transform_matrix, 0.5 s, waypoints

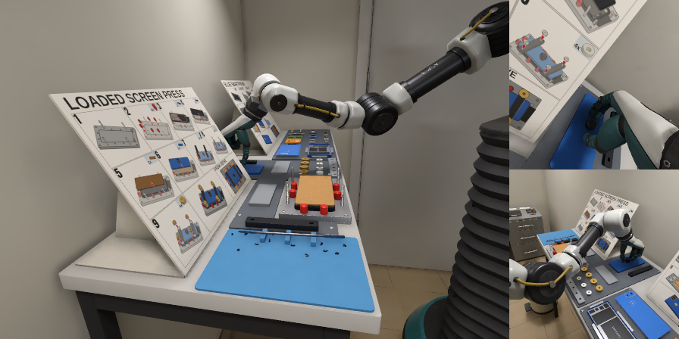R 587 -575 30, 0 0 -100, 69 -72 0, 34, tips 15 22 125, 24 71 125, 6 71 125, -10 40 66, -21 39 60. Base. Camera 935 93 240, -50 -81 -31, -84 54 -6
matrix: 0.720 0.694 0.000 0.587 0.694 -0.720 -0.001 -0.575 -0.001 0.001 -1.000 0.030; gripper: 0.034; thumb: 0.015 0.022 0.125; index: 0.024 0.071 0.125; middle: 0.006 0.071 0.125; ring: -0.010 0.040 0.066; little: -0.021 0.039 0.060
base: 0.000 0.000 0.000

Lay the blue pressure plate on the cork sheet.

matrix: 0.720 0.694 0.000 0.587 0.694 -0.720 -0.002 -0.575 -0.001 0.001 -1.000 0.028; gripper: 0.011; thumb: 0.015 0.034 0.125; index: 0.024 0.059 0.125; middle: 0.006 0.059 0.125; little: -0.021 0.039 0.059
